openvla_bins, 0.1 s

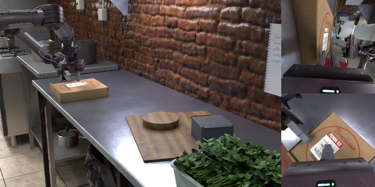R -344 -82 1894, 11 72 68, 98 5 -21, 0. L -406 -91 1947, 42 44 -79, 9 -89 -45, 17. Base. Camera 519, -1 -96 -27

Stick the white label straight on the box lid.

127 121 110 129 140 131 86 125 118 130 128 128 128 124 128 128 128
